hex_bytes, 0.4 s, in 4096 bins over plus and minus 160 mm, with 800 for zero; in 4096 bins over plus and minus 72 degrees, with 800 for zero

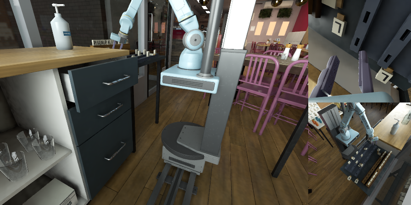R -243 94 1098, -37 90 22, 92 31 24, 37. Base. Camera 982, 1 42 91, 100 -3 0

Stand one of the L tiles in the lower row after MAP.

42F9996A4611709A797D1800800800
